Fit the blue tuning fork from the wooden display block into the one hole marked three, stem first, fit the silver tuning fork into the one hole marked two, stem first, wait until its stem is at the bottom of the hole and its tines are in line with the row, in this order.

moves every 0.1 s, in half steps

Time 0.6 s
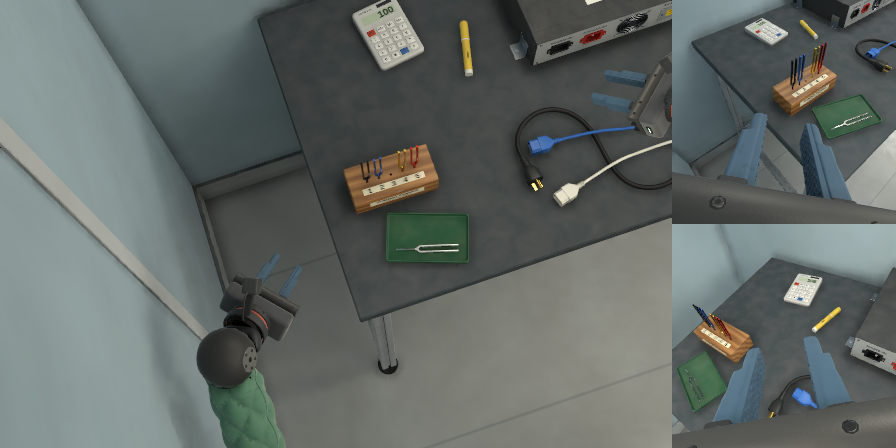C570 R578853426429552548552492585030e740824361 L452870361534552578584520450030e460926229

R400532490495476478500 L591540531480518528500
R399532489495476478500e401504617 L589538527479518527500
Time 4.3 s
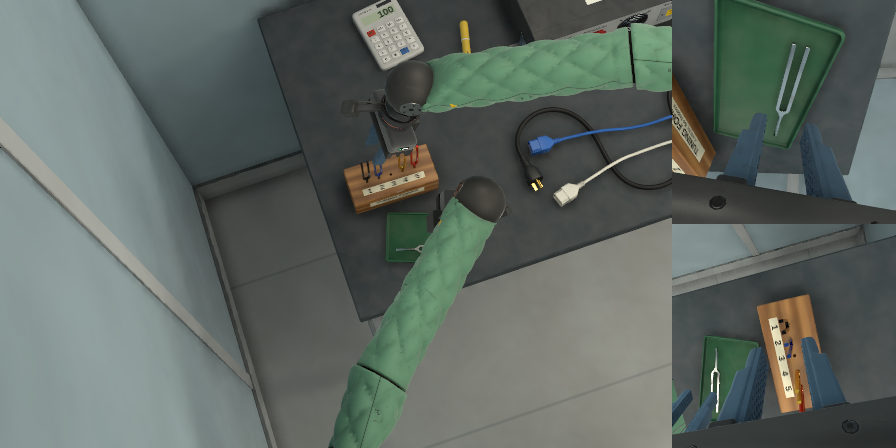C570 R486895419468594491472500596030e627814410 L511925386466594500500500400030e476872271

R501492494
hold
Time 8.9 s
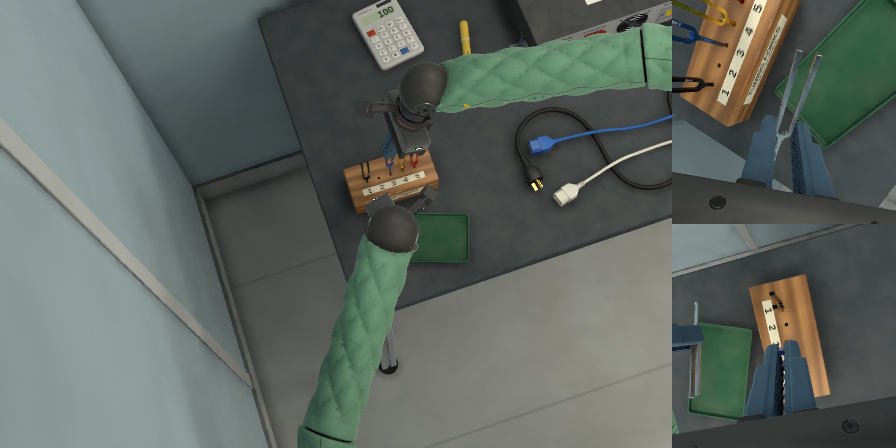C570 R492900421468594491472500596004e633816411 L492915393499591542548537421014e463890251

L475470510527480479500e490534478
L475472510525480478500e492534479
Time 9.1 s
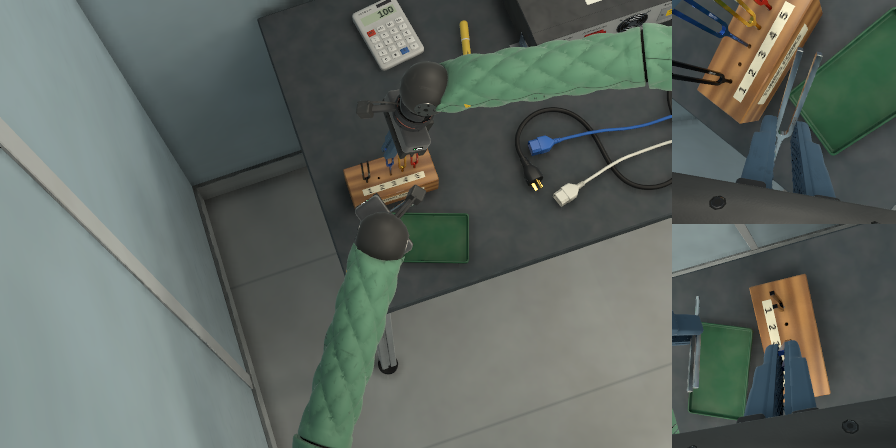C570 R492900421468594491472500596004e633816411 L489912395502587550557540428014e461893248

L471470508525480478500e494540480
L473474509524480480500
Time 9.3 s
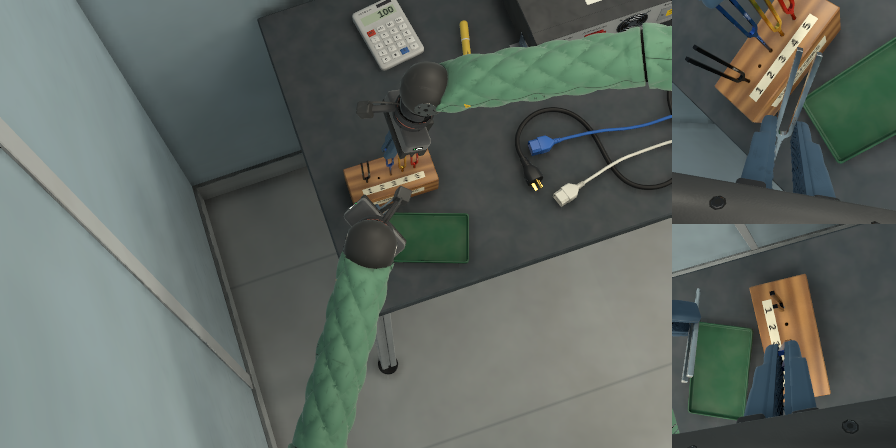C570 R492900421468594491472500596004e633816411 L486909396505582557565541436014e460896245

L472470511526480481500
L473470509526480481500
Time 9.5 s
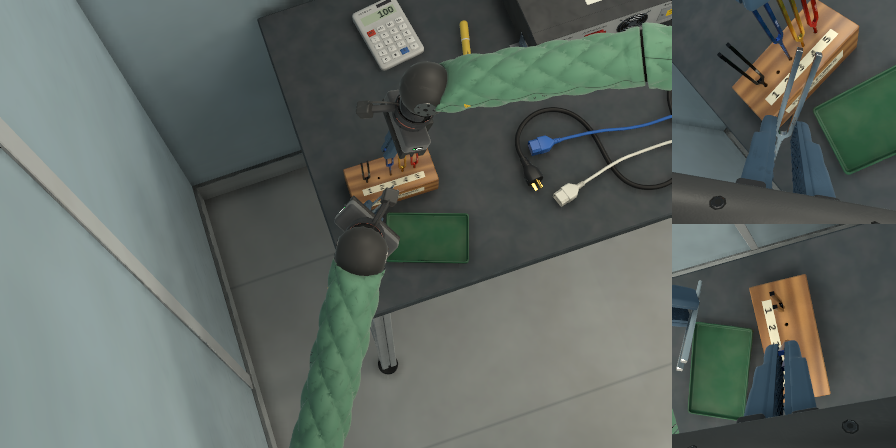C570 R492900421468594491472500596004e633816412 L483907397506576565572542444014e459900243

L472470506527480479500
L471468508525480478500
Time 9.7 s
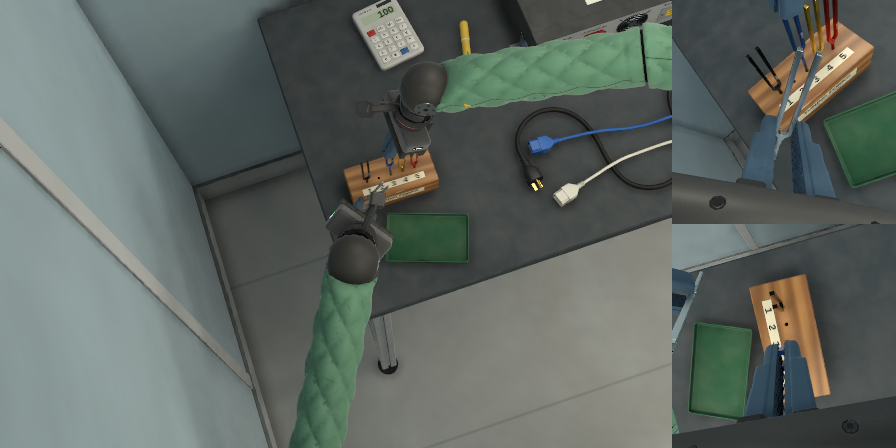C570 R492900421468594491472500596004e633816412 L480904398507569572579541453014e459904241

L474472507523482482500
L477474507522484483500
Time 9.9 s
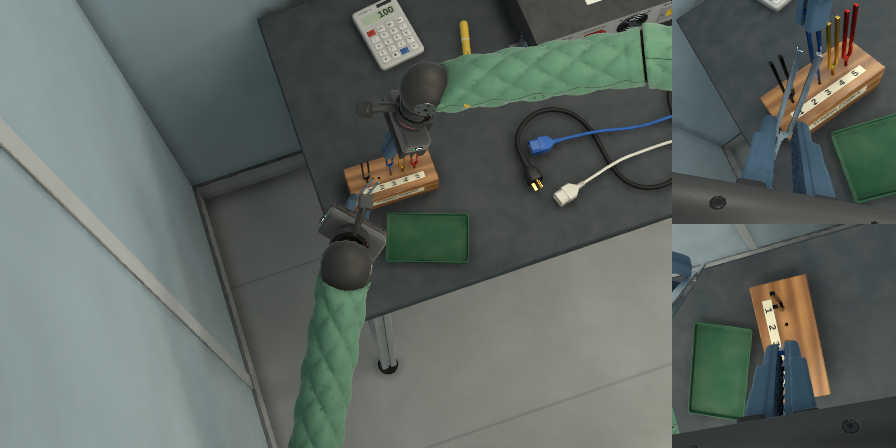C570 R492900421468594491472500596004e633816412 L478901399506563577584538462014e459908239

L483480504516488489500e504524498
L490486501510492492500
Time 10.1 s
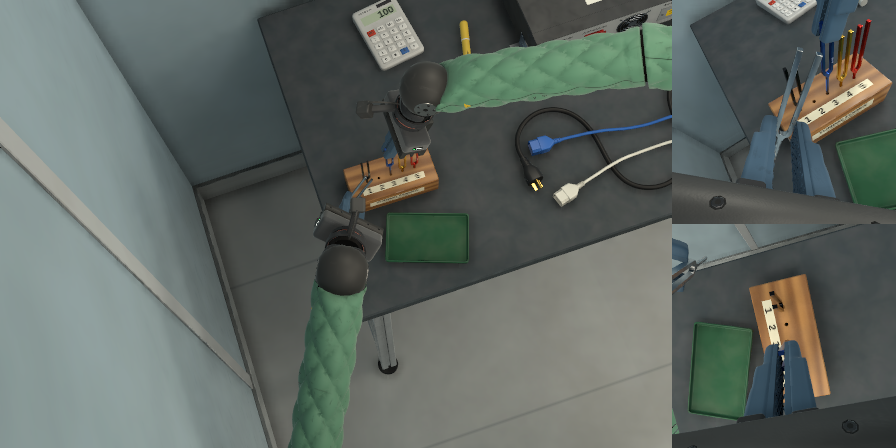C570 R492900421468594491472500596004e633816412 L476900400506559581587537467014e459911238

hold
hold
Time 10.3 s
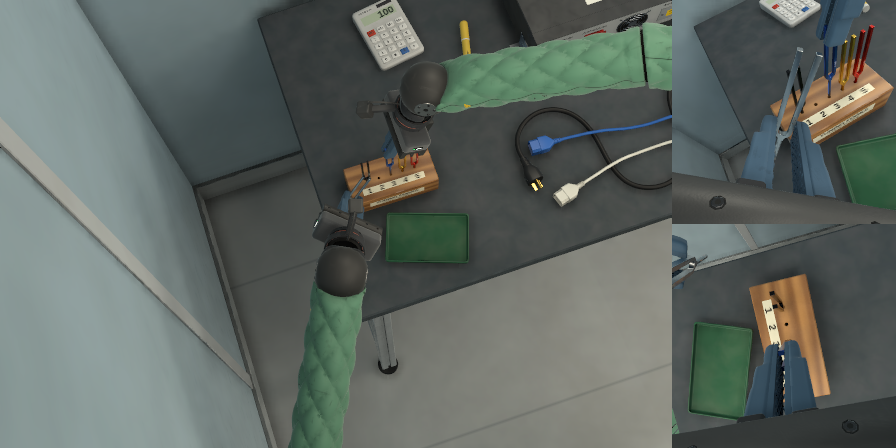C570 R492900421468594491472500596004e633816412 L476900400506558581588536468014e459911238

hold
R501498498
R501500498
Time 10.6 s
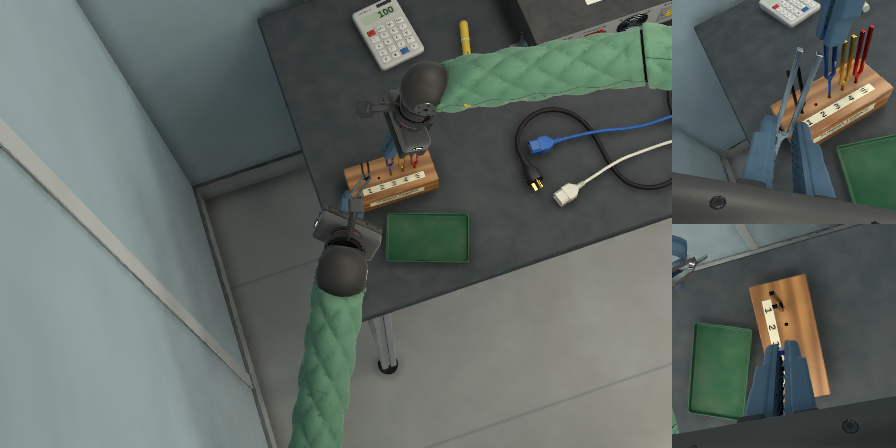C570 R492900421468594491472500596004e633816412 L476900400506558581588536468014e459911238

R502504497
R502506497
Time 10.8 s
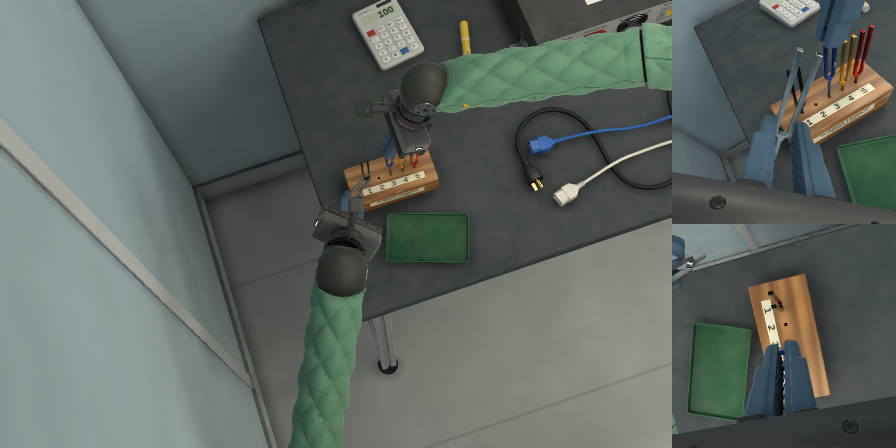C570 R492901421468594491472500596004e633816412 L476900400506558581588536468014e459911238

R502510497
R499514497
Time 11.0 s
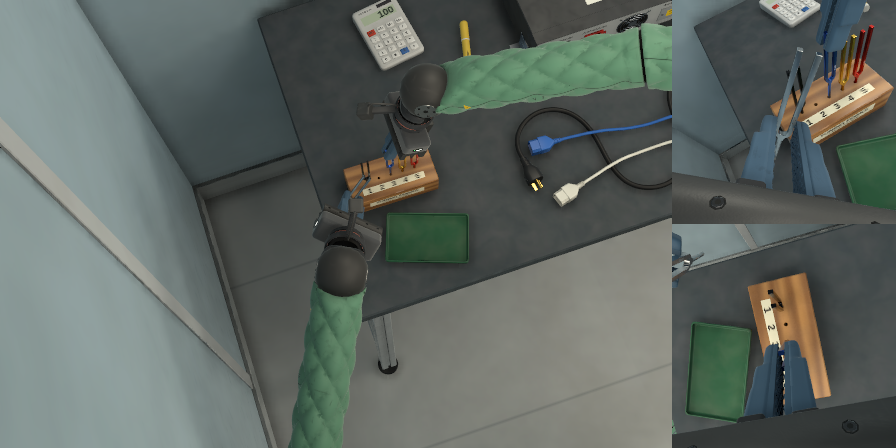C570 R492902421468594491472500596004e633817412 L476900400506558581588536468014e459911238

R499518497
R501520498
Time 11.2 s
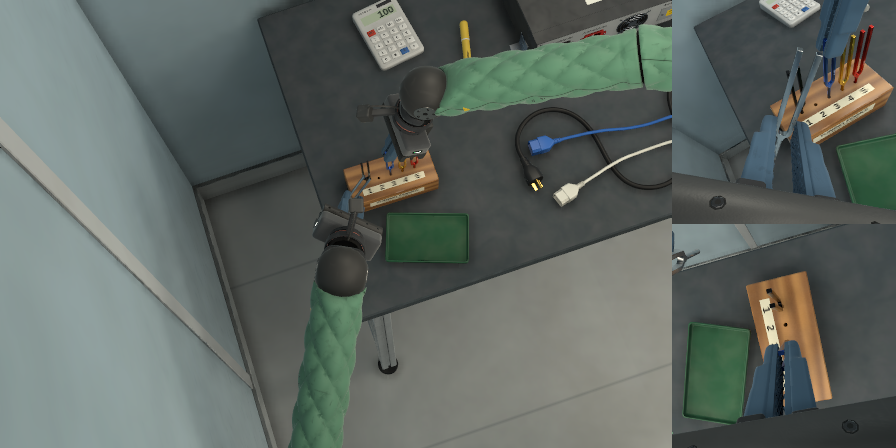C570 R492904421468594491472500596004e632817412 L476900400506558581587536468014e459911238

R502516497
R502512497
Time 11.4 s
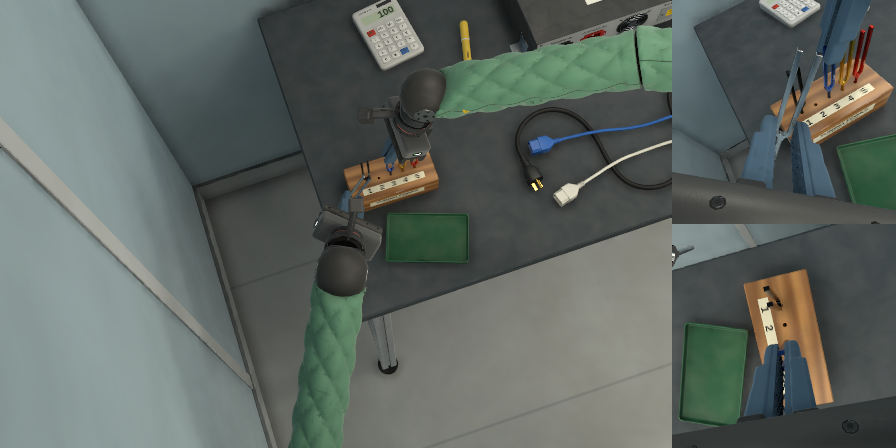C570 R492906421468594491472500596004e632818413 L476900400506558581588536468014e459911238

R502504497
hold
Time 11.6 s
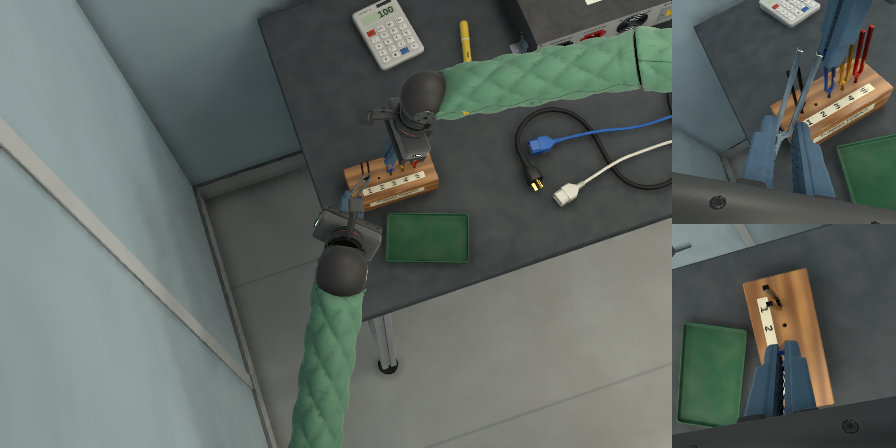C570 R492907421468594491472500596004e632818413 L476899400506558581587536468014e459911238

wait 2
R501498498500500500524
hold
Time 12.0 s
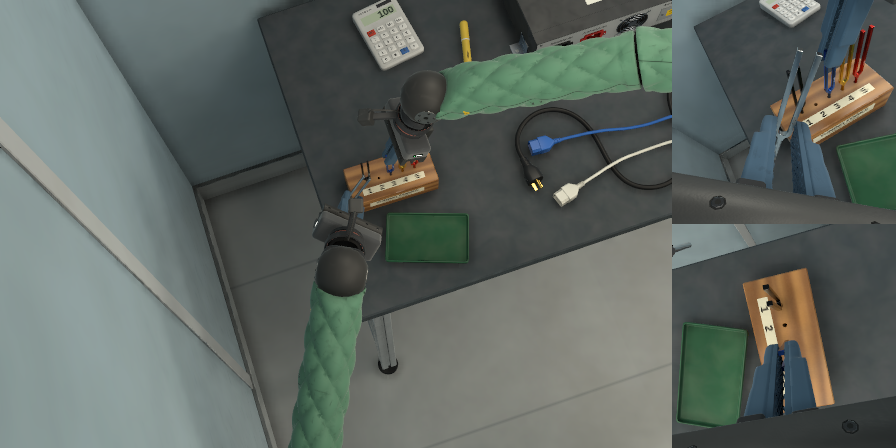C570 R492907421468594491472500596004e632818413 L476900400506558581588536468014e459911238

hold
hold
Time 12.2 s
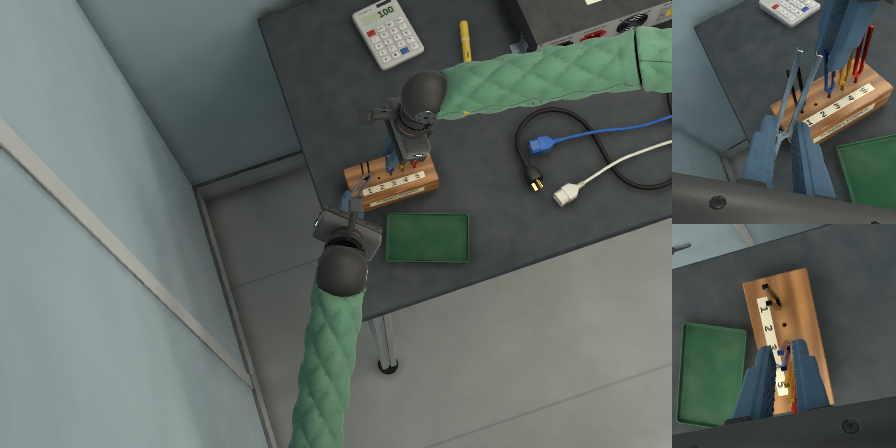C570 R492907421468594491472500596026e632818413 L476900400506558581588536468014e459911238

R500496496
hold
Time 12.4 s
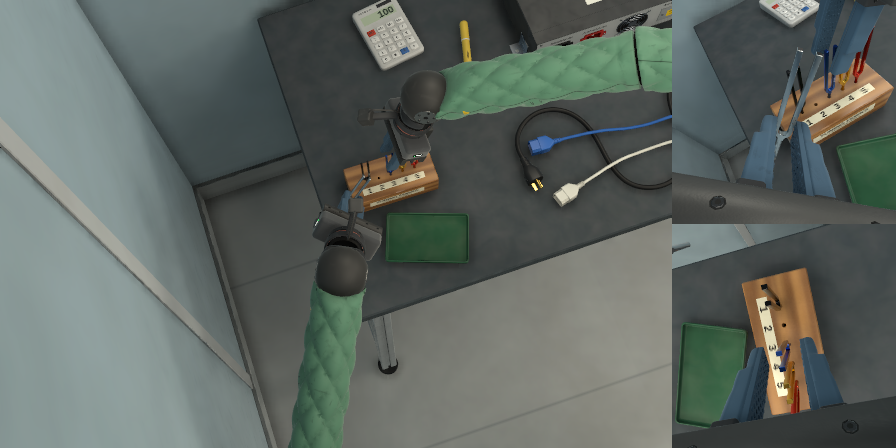C570 R492908421468594491472500596028e632818413 L476900400506558581588536468014e459911238

R502488497
R502478497
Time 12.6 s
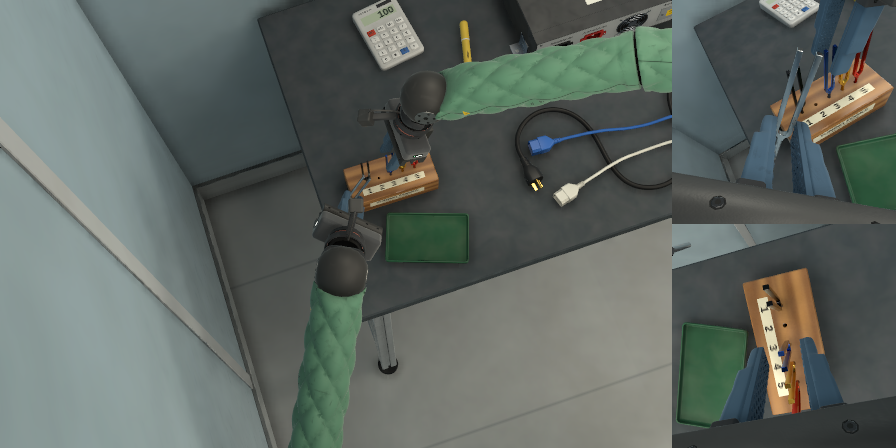C570 R492907421468594491472500596028e632818413 L476900400506558581588536468014e459911238

R502458497
R500436496e494498499
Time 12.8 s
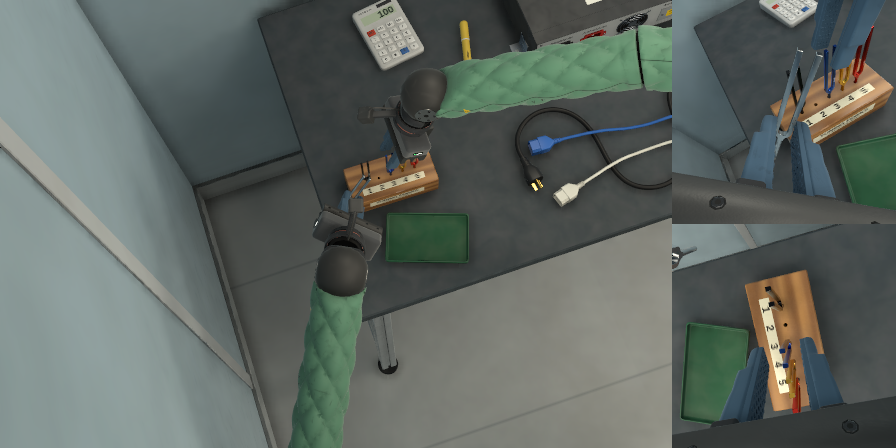C570 R492904421468594491472500596028e632817412 L476900400506558581588536468014e459911238

R499426490497506505500
R494432482492514509500
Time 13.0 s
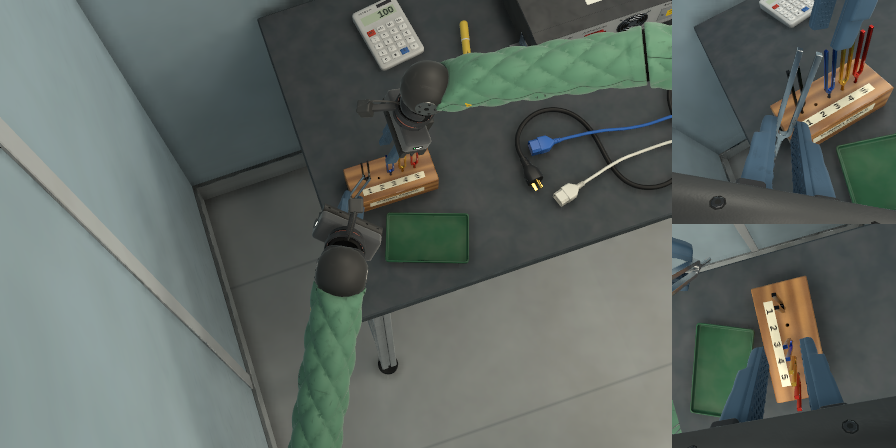C570 R492896421467594490474500596028e634816412 L476900400506558581588536468014e459911238

R494448475489522514500
R490460470485526517500
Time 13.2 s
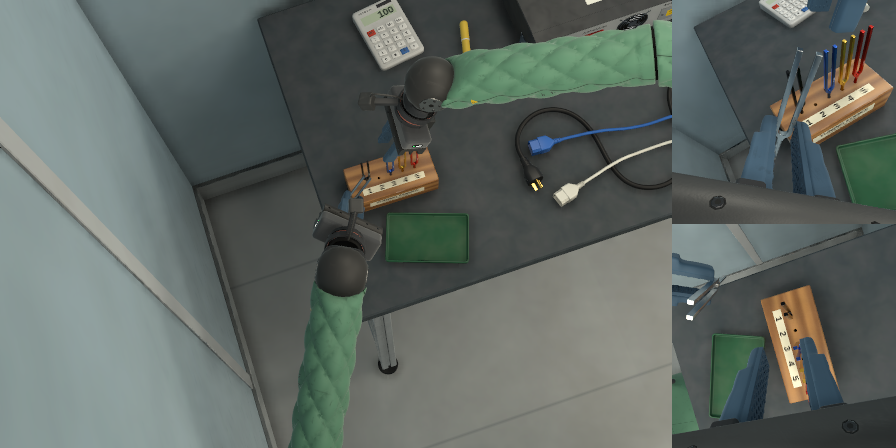C570 R491891418462592489481503598028e637815411 L476899400506558581587536468014e459911238

R490466468485528521500
R490468468485528521500
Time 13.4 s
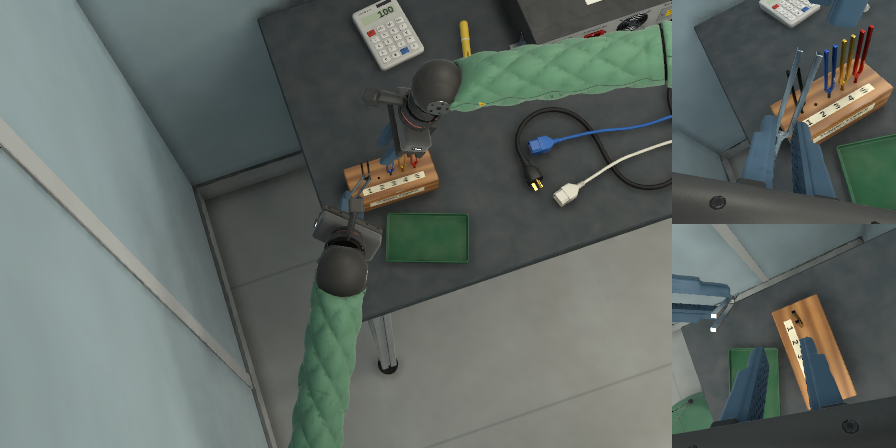C570 R490888416454588488490508599028e640814411 L476900400506558581588536468014e459911238

R491466466485528521500
R491468469483528520500
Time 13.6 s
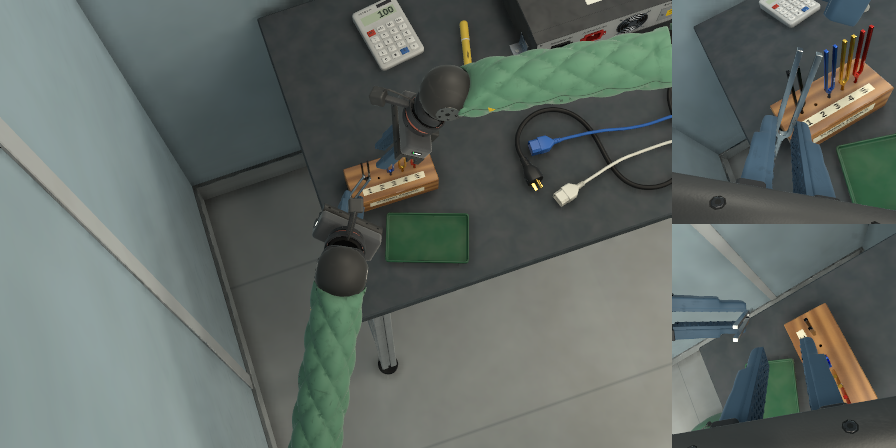C570 R489885413447584489499513599028e643813410 L476900400506558581587536468014e459911238

R491468469483528520500
R491466469483528520500
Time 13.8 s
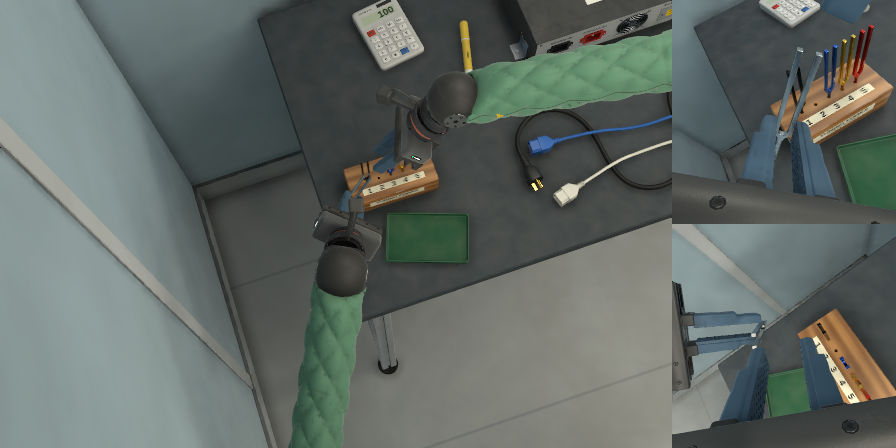C570 R488882410440579489508519598028e646812409 L476900400506558581587536468014e459911238

R489476469487526518500
R483492471488522516500
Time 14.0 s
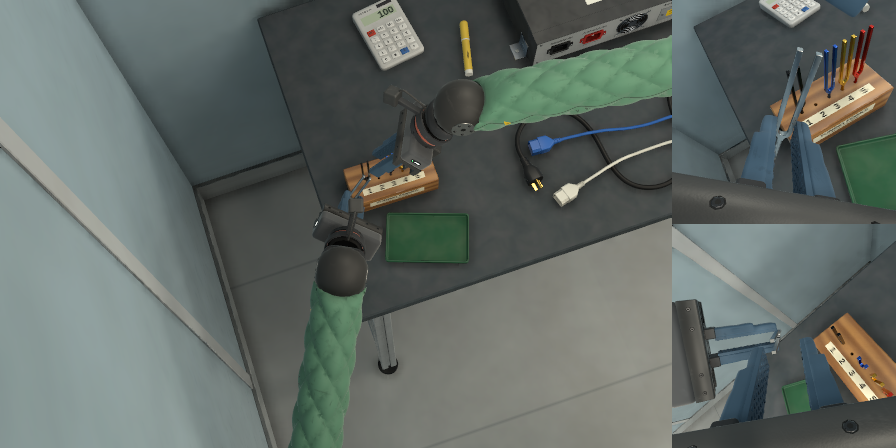C570 R487880407434575491516525595028e647808406 L476900400506558581587536468014e459911238

R478514475491516511500
R477534483
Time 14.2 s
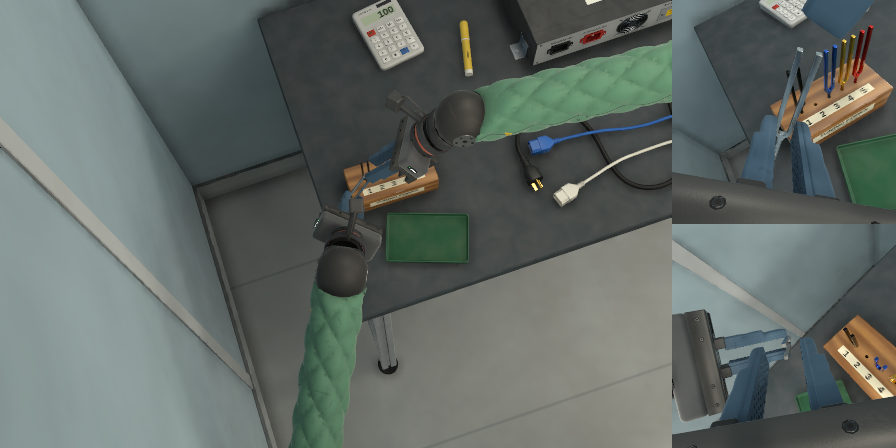C570 R484881404430571493521530593028e645806405 L476899400506558581587536468014e459911238

R478538486
R485532490
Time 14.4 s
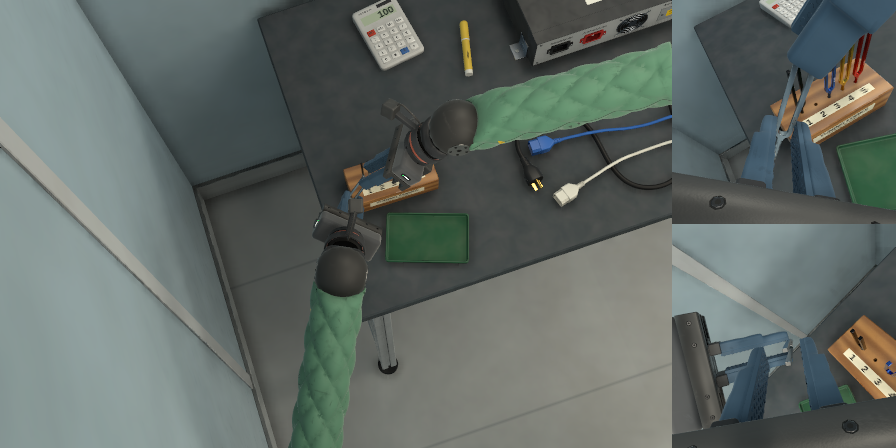C570 R482885403430571493522530593028e641805404 L476900400506558581588536468014e459911238

R491518492
hold
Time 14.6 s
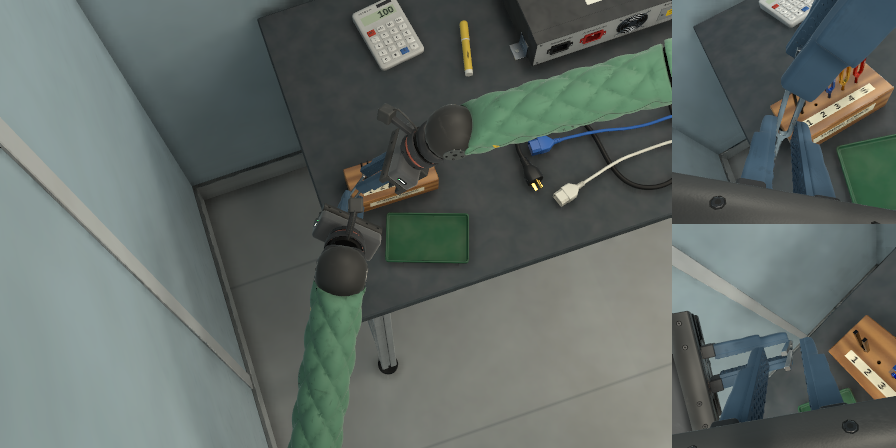C570 R481888403430571493522530593028e639804404 L476900400506558581588536468014e459911238

R503498495
hold
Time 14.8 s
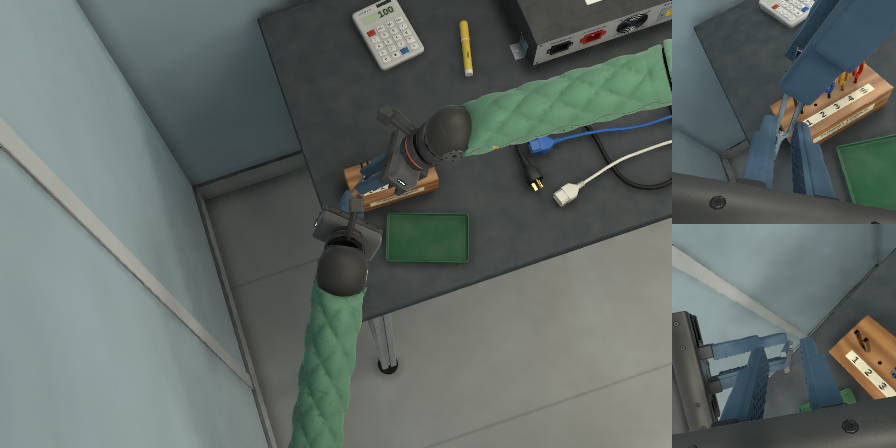C570 R481888403430571493521530593028e639804404 L476899400506558581587536468014e459911238

hold
hold
R501498498500500500472
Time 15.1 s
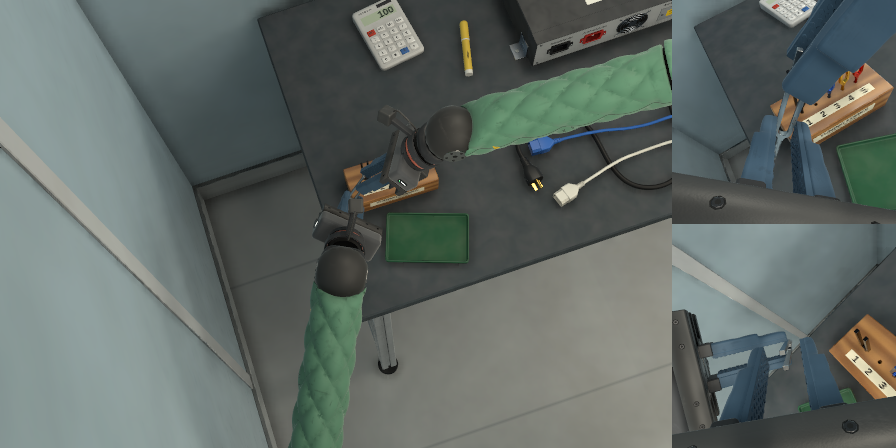C570 R481888403430571493521530593028e639804404 L476900400506558581588536468014e459911238

hold
hold
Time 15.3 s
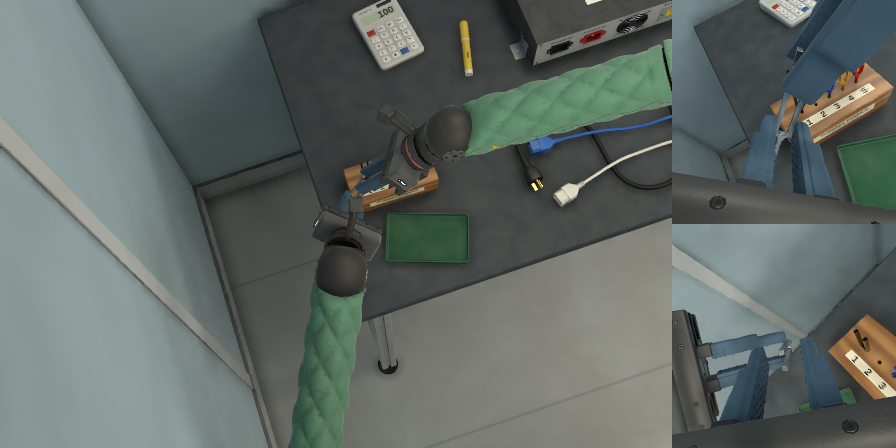C570 R481888403430571493521530593027e639805404 L476900400506558581588536468014e459911238

hold
hold
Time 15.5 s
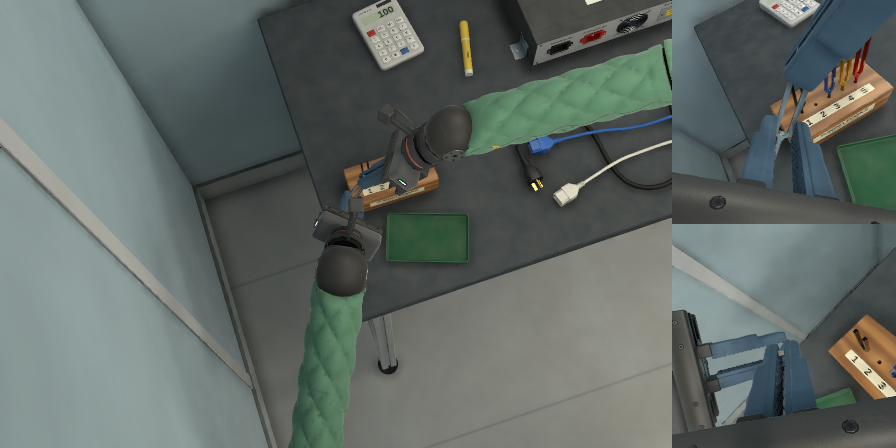C570 R481888403430571493521530593004e639805404 L476900400506558581588536468014e459911238

hold
L501496498500500500516
hold
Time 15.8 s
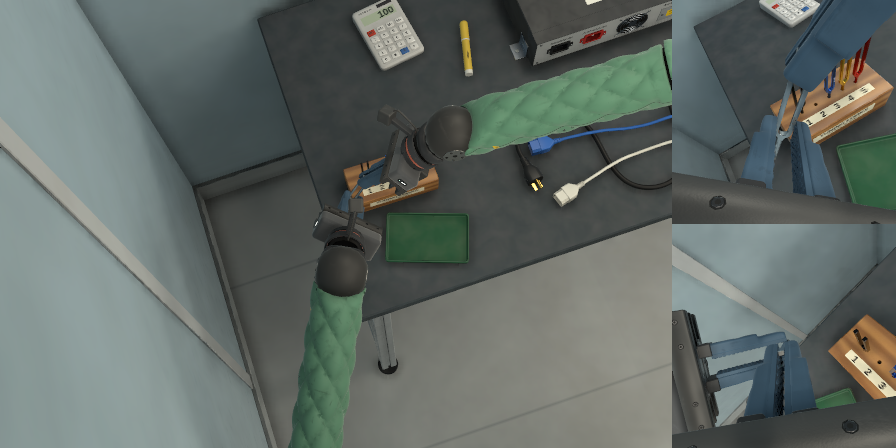C570 R481888403430571493521530593004e639805404 L476900400506558581587536468014e459911238

hold
hold
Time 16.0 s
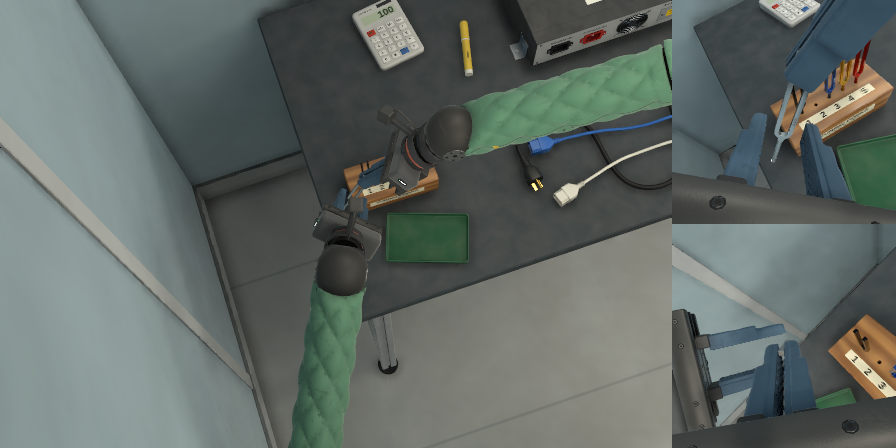C570 R481888403430571493521530593004e639805404 L476900400506558581588536468030e459911238

L500496496
L503492492
R501496498 L504488486
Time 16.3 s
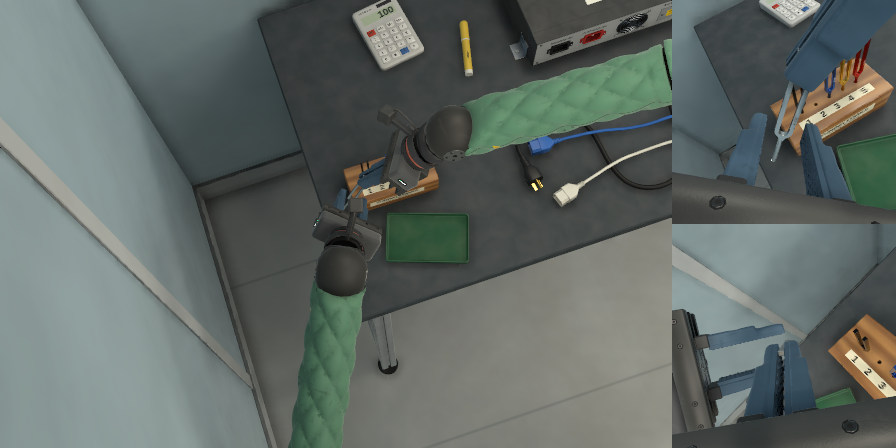C570 R481888403430571493521530593004e639805404 L476899400506558581588536468030e459911238

R503496499504498498500 L507482478
R504498500505494496500 L508478472
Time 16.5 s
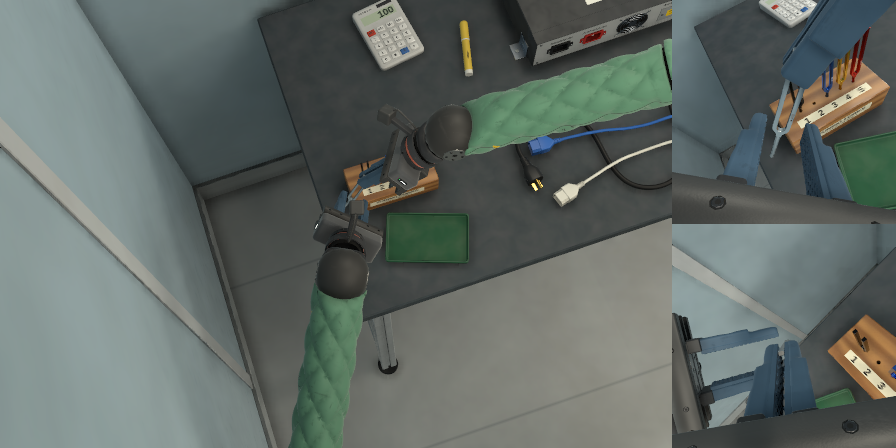C570 R481888403430571493521529593004e639805404 L476898398506558581588536468030e458911236

R506500501508486491500 L507478474
R510502506511480486500 L504482482
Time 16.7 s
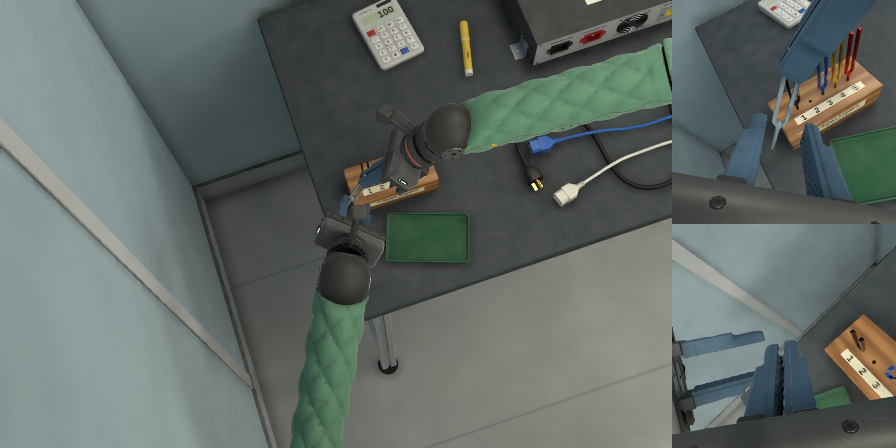C570 R481889404433574492518527595004e639807406 L477896395506558581587536468030e458910235

R514502508513476482500
R515504510516474482500
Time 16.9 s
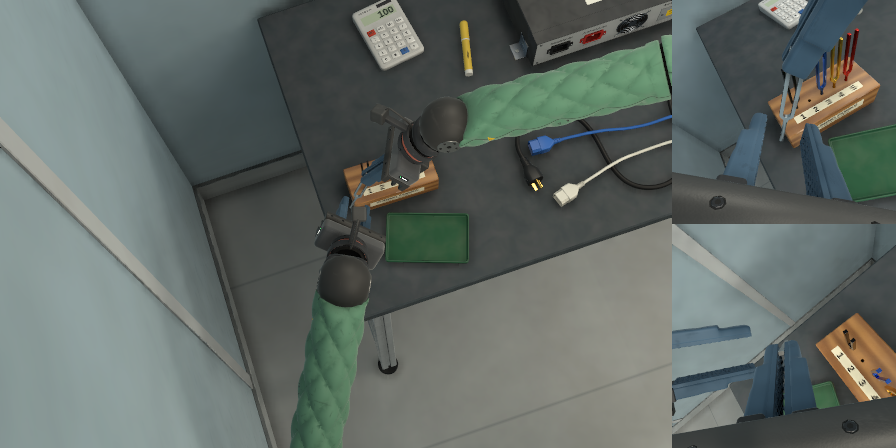C570 R483889405438578490512521597004e639809407 L477895395506558581588536468030e457910234

R515506510516472482500
R514502508517472480500
